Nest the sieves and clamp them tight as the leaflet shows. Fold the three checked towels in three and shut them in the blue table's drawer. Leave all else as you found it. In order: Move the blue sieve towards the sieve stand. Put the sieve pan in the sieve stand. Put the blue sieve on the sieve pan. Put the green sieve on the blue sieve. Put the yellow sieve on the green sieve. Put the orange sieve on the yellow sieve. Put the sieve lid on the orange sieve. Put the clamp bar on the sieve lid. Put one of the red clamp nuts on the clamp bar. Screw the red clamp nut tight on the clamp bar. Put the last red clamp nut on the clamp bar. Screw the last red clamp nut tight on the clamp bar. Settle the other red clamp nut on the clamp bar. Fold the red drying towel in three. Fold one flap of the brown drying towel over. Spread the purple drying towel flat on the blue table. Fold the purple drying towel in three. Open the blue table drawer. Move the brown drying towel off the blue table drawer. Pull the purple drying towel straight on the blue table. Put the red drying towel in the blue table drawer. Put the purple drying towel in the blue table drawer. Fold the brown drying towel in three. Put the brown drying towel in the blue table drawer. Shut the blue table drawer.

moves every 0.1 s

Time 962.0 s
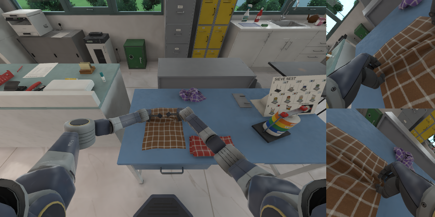C548 R531683388499600504500496600024t516532622i521569625m504571624r487571622l473573610e566619290 L475683386500600504500504400008t517457618i520438623m504431623r488429622l472427610e427596306 E500548

Rt499492503i501501501m500498501r500499500l500500499 L500501499t501488496i500510498r500507500l500507500
R501503497t500498501i500499500m500501500r500496500l500495500 Lt500500501i500505499r500507500l500507500
R501504496500500499500t501507499i500494499m500498500r500495500 L500501498501500500500t499504503i500504500m500502501r500506500l500507500
R501504497501500499500t501516496i499490498m500495499r500496500l500496500 Lt499507503i500503500r500505500l500505500
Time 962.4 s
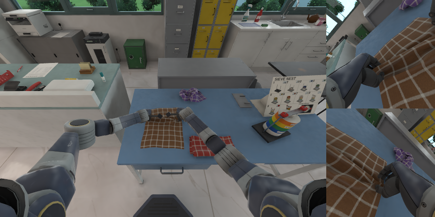C548 R531682388500600505500495600020t516533623i521566625m504570625r487567622l473569609e566619290 L475683386500600506500506400002t517456619i521440623m504437623r488438622l472436610e426596306 E500548

R501503498501500500500t502523491i499486496m500492498 Lt499506503r500504500l500504500
Rt503525488i499485495m500491497r500497500l500497500 L500501499501500500500i500501501m500501501r500503500l500503500
R501502498501500500500t503520491i500487496m500492498r500496500l500496500 Lt500500501i500501501
R501502497t503518491i500486495 Lt501492497i500505499m500503500r500502499
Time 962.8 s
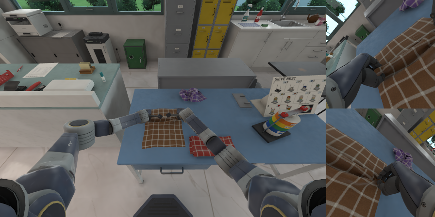C548 R531683388500600507500493600001t516546619i521561624m504563623r487563622l473565609e566619289 L475683386500600507500507400004t516460621i521442624m504439624r488441622l472440610e426597305 E500548

Rt503519490i500484495m501493498r500497500l500497500 L500502498501500500500t501486495i500508497m500505499r500502500l500502500
R501503498501500500500t503520489i499483494m501492498r500497500l500497500 L500502498t502483493i500511496m501506498r500502500
Rt503521489i499482494 L500501497501500500500t502480491i499513495m501506498r500502500l500502500
R501503497501500500500m500492497r500498500l500498500 L500501498502500500500t503476487i499517493m500507497r500502500l501502500
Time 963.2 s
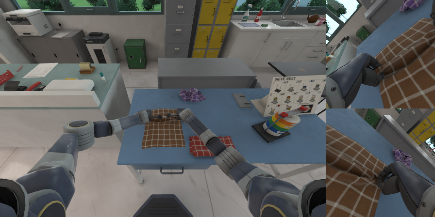C548 R531682388499600508500492600000t517546619i521561624m504562624r487560622l472562609e566620288 L475683386500600508500508400000t517456621i521442624m505443623r488443622l472441610e426597305 E500548

R501503497502500500500t503522488i499481493m500491497r500498500l500498500 L500502499502500500500t502476487i499518493m500507498r500502500l501502500
R501503497502500500500t503523487r500498500l500498500 L500501498502500500500t503475486i499519492m500507498r500502500l500502500
R500503497502500500500i499480492 L500501498503500500500t502475486i497520492r500502500l500502500e500501500
Rt503524487m500491496r500498500l500499500 Lt502475486m500506498r500502500l500502500
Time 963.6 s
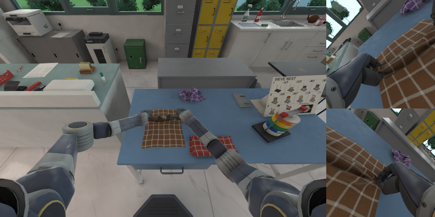C548 R531682388499599512499488599000t517546620i521561625m504562625r487557622l472559609e567621286 L475683386500599512500512401000t516454620i522442625m504446623r488446622l472444610e425598304 E500548

R501503498l500499500 Lt503475486i498521492m501507498r500502500l500502500
R501503498500501499500m501490496 Li503523491r500502500
Ri498479492m501490496l500499500 Lt504474485i503524490r500502500l500502500
Lt504473485m501507497
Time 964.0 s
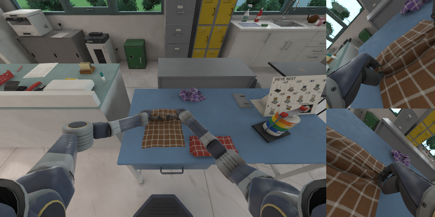C548 R531682388500599513500487599000t516547620i520561625m504561625r487556622l472558609e567622286 L475683386500599513500513401000t518454621i521441626m505447624r488449622l472447610e425598304 E500548

R501504499499500500500t503524486 Lr500501500
R502504499t504525486i501478491m500490496r500499500l500499500
Lm500506497r500501500l500501500
hold
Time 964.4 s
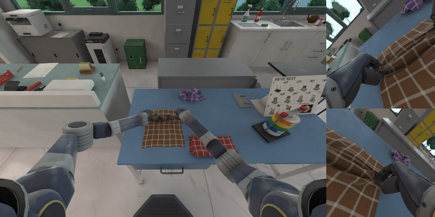C548 R531682389499599513500487599000t518547620i525560625m503561625r487555622l472557609e567621286 L475683386500599513500513401000t519454621i523441626m505449623r488450622l472448610e425598304 E500548

Rm501489495 Li497525490
Rt502525486r500499500l500499500
Rm501490496 Lt502473484i498525489m500506497
Lt503472484m500506497r500501500l500501499
Li500526489
hold
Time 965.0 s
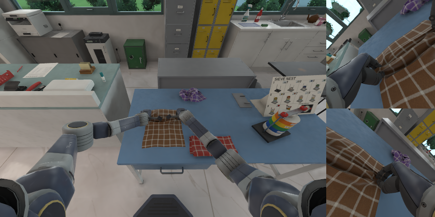C548 R531682389499599513500487599000t518548620i526560625m504560625r487554622l472556609e566621286 L475682386500599513500513401000t517454621i520441627m504449623r488451622l472449609e425598304 E500548

R501502497 L499501499
R501501497 L499500499499500500500t503471483m501507496r500501500
R501498497498500499500 L499497498498500500500m501507497l500501501
R501494496496500499500 L499492498497499501500i499527488
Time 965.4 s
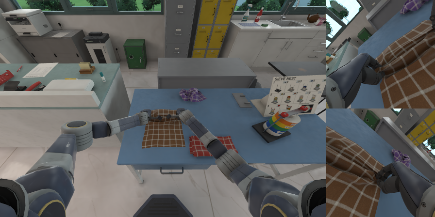C548 R531682388500599512500488599000t518548620i526560625m504560625r487554622l472556609e567621286 L475682385501599512500512401000t518454621i520441627m505449624r488452622l472449609e424597304 E500548

R501489496496500500500m501489495 L499488498496499501500
R501485495497501500500 L501485497496500500500
R500484493497501500500i493478491 L500484495497500500500
R499482492497500500500 L500482493497500500500
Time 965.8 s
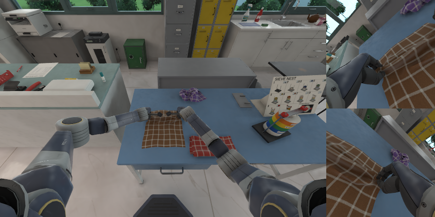C548 R531676385500600506501494600000t517549620i520562626m504560625r487554622l472556609e568621286 L475676384500600506500506400000t519454622i523441627m505450624r488452622l472450610e422593305 E500548

R499480490497500500500 L499480492497500500500e492487503
R499479489497500500500i502475490e507498500 L499478491498500500500e490485502
R499478488t502524485r500499500l500499500 L499477489498500500500
R499476487498500500500 L499476488498500500500
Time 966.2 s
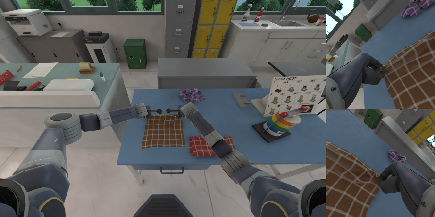C548 R530666380500600502500498600000t518549620i516562626m504558624r487554622l472556609e570621285 L474666380500600503500503400000t519454622i523441627m505450624r488452622l472450610e417588305 E500548

R498476486 L499475488498500500500
R499475487498500500500 L499475488498500500500
R499475487 L499474489e491485500
R499475488 L500474488499500500500e491484500
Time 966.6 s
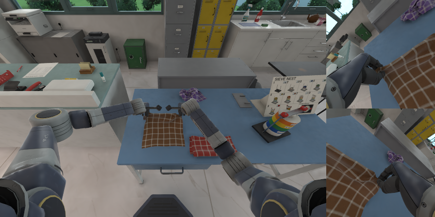C548 R530656375500600500500500600000t518549620i516562626m504558624r487553622l472555609e572622284 L474655375500600501501501400000t519454622i523441627m505450624r488452622l472450610e412582305 E500548

R500474488 L500474488499500500500e491486499
R500473487499500500500 L500474487e492487499
R500472487 L500473487
R500472487 L501472487
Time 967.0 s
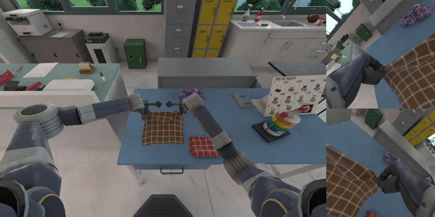C548 R530645370500600500501500600000t518549620i516562626m504558624r487553622l472555609e573621284 L474645370500600500501500400000t519454622i523441627m505450624r488452622l472450610e407576304 E500548

R500472487 L500472488
R500473487 L500473488e494483499
R500473488 L500473487e495483499
R500473488 L501473487
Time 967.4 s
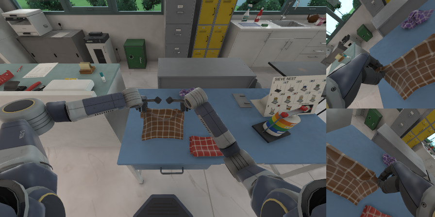C548 R530632365500600500501500600000t518549620i516562626m504558624r487553622l472555609e574620285 L474632365500600500501500400000t519454622i523441627m505450624r488452622l472450610e404570303 E500548

R500475488 L501475488
R500479490e504493509 L500479490
R500484493 L500484493
R500490495 L500490495
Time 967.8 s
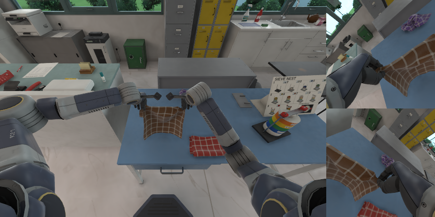C548 R529624361500600500501500600000t518549620i516562626m504558624r487553622l472555609e575617289 L474624361500600500501500400000t519454622i523441627m505450624r488452622l472450610e402566302 E500548

R501495497 L500495497
hold
hold
hold
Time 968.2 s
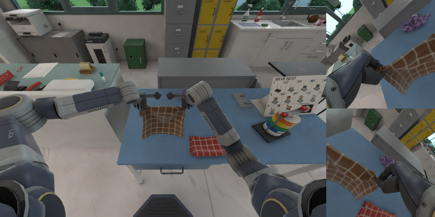C548 R530623361500600499500501600000t518549620i516562626m504558624r487553622l472555609e575617289 L474623361500600500501500400000t519454622i523441627m505450624r488452622l472450610e402565302 E500548

hold
hold
hold
hold
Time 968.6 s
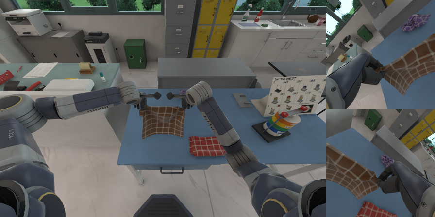C548 R530623361500600499500501600000t518549620i516562626m504558624r487553622l472555609e575617289 L474623361500600500501500400000t519454622i523441627m505450624r488452622l472450610e402565302 E500548

hold
R500499499
hold
hold
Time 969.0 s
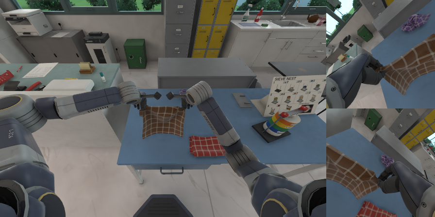C548 R530623361500600499500501600000t518549620i516562626m504558624r487553622l472555609e575617289 L474623361500600500501500400000t519454622i523441627m505450624r488452622l472450610e402565302 E500548

hold
hold
hold
hold
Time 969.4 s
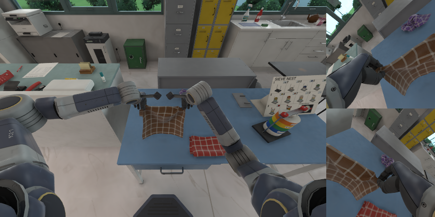C548 R530623361500600499501501600000t518549620i516562626m504558624r487553622l472555609e575617289 L474623361500600500501500400000t519454622i523441627m505450624r488452622l472450610e402565302 E500548

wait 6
R500500500 L500499500
R500500503 L500500503
R500500506 L501501506
R500501509 L500501509e505498504
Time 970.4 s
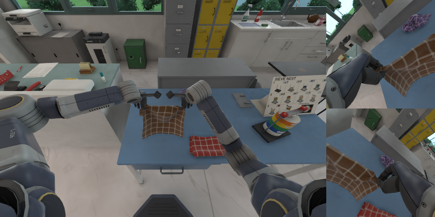C548 R530624363500600499501501600000t518549620i516562626m504558624r487553622l472555609e575616290 L474623363500600500500500400000t519454622i523441627m505450624r488452622l472450610e402565302 E500548

R500502510501499499500 L500502510
R500502509 L500503509500501500500
R500504506 L500505505
R500506502 L500507501
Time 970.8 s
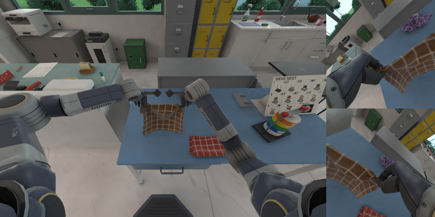C548 R529625367501600500500500600000t518549620i516562626m504558624r487553622l472555609e574615291 L474625367500600499500499400000t519454622i523441627m505450624r488452622l472450610e404565303 E500548

R500508498 L500508498
R500509495 L500508496
R500508493 L500507493
R500507491 L500507491
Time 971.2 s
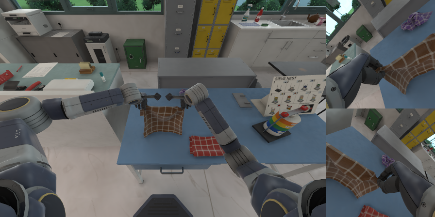C548 R529629365501600500500500600000t518549620i516562626m504558624r487553622l472555609e574617289 L474629365500600499500499400000t519454622i523441627m505450624r488452622l472450610e403567303 E500548

R500505489 L500506488
R501505486 L500504486
R501504485 L500503485e497501497
R500504484 L500504485e497501497
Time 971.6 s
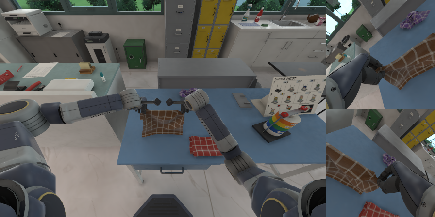C548 R529632360501600500500500600000t518549620i516562626m504558624r487553622l472555609e574621284 L474631360500600500500500400000t519454622i523441627m505450624r488452622l472450610e402569301 E500548

R500503484 L500504484e497501497
R501503484 L500504484e497503497
R501503485 L500503484e497502497
R500504484 L500503484
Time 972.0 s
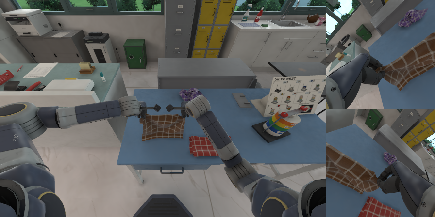C548 R529633353501600500500500600000t518549620i516562626m504558624r487553622l472555609e574624279 L474634353500600500500500400000t519454622i523441627m505450624r488452622l472450610e400570300 E500548

R500504484 L500504484
R500505484 L500505484
R500507483 L500507484
R501510483 L501509483
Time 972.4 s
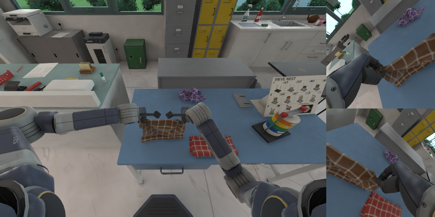C548 R530636347501600500500500600000t518549620i516562626m504558624r487553622l472555609e573628272 L474637346500600500500500400000t519454622i523441627m505450624r488452622l472450610e399573298 E500548

R501511483e498509481 L501511482e498506497
R500512482 L500512482e498506497
R500513482 L500513482e499507497
R500514483 L500513482
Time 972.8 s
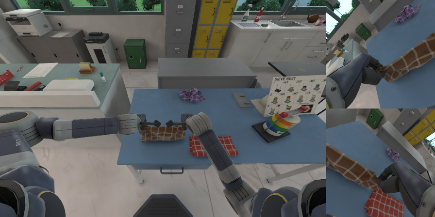C548 R530642339501600500500500600000t518549620i516562626m504558624r487553622l472555609e571632262 L474642339500600500500500400000t519454622i523441627m505450624r488452622l472450610e398575296 E500548

R501514482 L500513482
R501513482 L500513482
R501513482 L500514482
R500513482 L500514482
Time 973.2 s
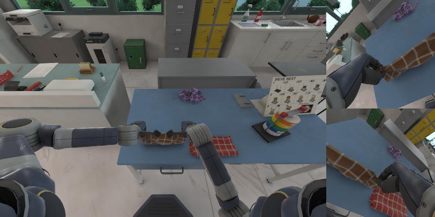C548 R530648332501600500500500600000t518549620i516562626m504558624r487553622l472555609e563635247 L474648332500600500500500400000t519454622i523441627m505450624r488452622l472450610e397580294 E500548

R500513482 L501513482
R500513482 L500513483e501508497
R500514483500500500500 L500513483e501507497
R500514483 L500513482e501509496
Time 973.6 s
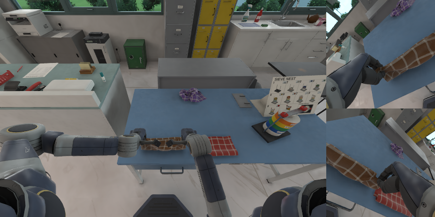C548 R530654325501600500500500600000t518549620i516562626m504558624r487553622l472555609e548635231 L474654325500600500500500400000t519454622i523441627m505450624r488452622l472450610e397585292 E500548

R501514482 L501514482e501510496
R501513482 L501513482e501510496
R501512484 L500512484e501509496
R501511486 L500510486
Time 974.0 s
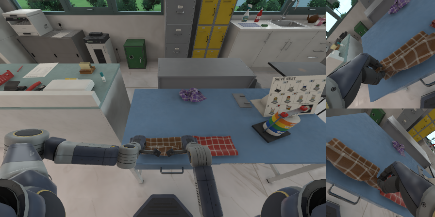C548 R530660318501600500500500600000t518549620i516562626m504558624r487553622l472555609e537630218 L474660318500600500500500400000t519454622i523441627m505450624r488452622l472450610e397589291 E500548

R501507490 L500507490
R501504494 L501504494
R501502497
hold
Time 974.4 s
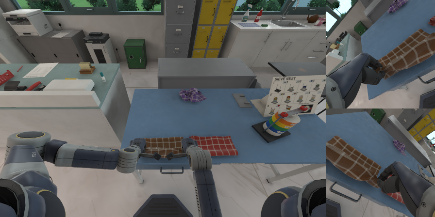C548 R530661316501600500500500600000t518549620i516562626m504558624r487553622l472555609e535627214 L474661316500600499500499400000t519454622i523441627m505450624r488452622l472450610e397591290 E500548

hold
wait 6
R501497501 L500498501501500500500
R501494504501500500500 L500495504502500500500
R501490508503500500500 L500490508503500500500
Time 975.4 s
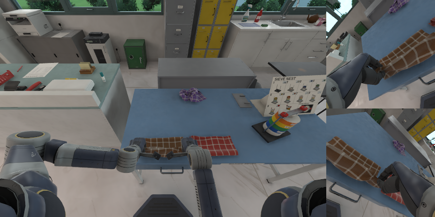C548 R530660317501600500499500600000t518549620i516562626m504558624r487553622l472555609e536628215 L474660317500600501500501400000t519454622i523441627m505450624r488452622l472450610e397590290 E500548

R501486512504500500500 L500485512504500500500
R500483516505500501500 L501482515504500500500
R501480518506500501500 L501480518505500500500e500489506
R501479519506500500500 L500479519506500500500e500487506
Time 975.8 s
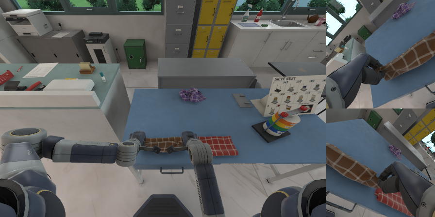C548 R530653324500600508499492600000t518549620i516562626m504558624r487553622l472555609e540631222 L474653324500600507500507400000t519454622i523441627m505450624r488452622l472450610e397587291 E500548

R501479519506500500500 L500479519506500500500
R501480518505500500500 L500480518506500500500
R501480518506500500500 L500480519506500500500
R500480518506500500500 L500480519506500500500
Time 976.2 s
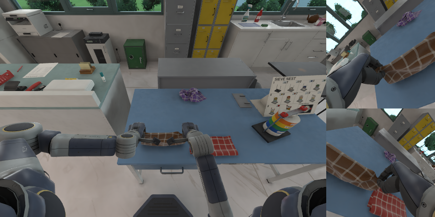C548 R530646332500599515499485599000t518549620i516562626m504558624r487553622l472555609e550635233 L473646332500599515500515401000t519454622i523441627m505450624r488452622l472450610e396583292 E500548

R500480518506500500500 L500480518506500500500
R501482518506500500500 L500482518506500500500e500490504
R501483518506500501500 L500483518506500500500e501491504
R501484518506500501500 L500484518507500500500m500507496e502492504
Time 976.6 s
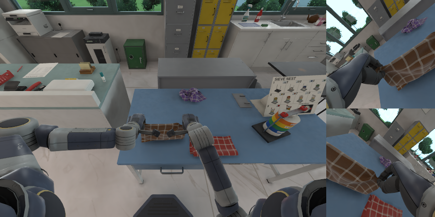C548 R530636342500597525500475597000t518549620i516562626m504558624r487553622l472555609e561636245 L473637342500597524500524403000t519454622i523441627m505450624r488452622l472450610e396579294 E500548

R501485517507500500500 L500484517507500500500
R501484517507500500500 L500484517507500500500
R501484517507500500500 L500485517507500500500
R501485517507500500500 L499485517507500500500
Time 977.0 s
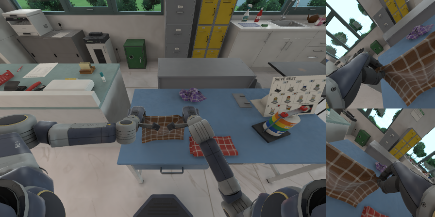C548 R530630350500594534500466594000t518549620i516562626m504557624r487553622l472555609e567634254 L473630350500594534500534406000t519454622i523441627m505450624r488452622l472450610e396577295 E500548

R500485517507500500500 L500485517506500500500
R500486515506500500500t502524486 L500486515506499500500e502494504
R501488513505500500500 L500488513505500500500
R501491509504500500500 L500491509504500500500
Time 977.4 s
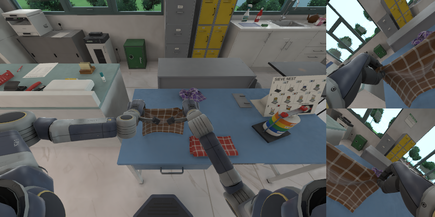C548 R530625357500591541499459591000t518549620i516563626m504557624r487553622l472555609e571632260 L473625357500591541500541409000t519454622i523441627m505450624r488452622l472450610e397574296 E500548

R501495504i503474490 L499494505
R501498501501500500500 L500497501501500500500
L500499499
Rt498524486m500494498r500499500l501499500
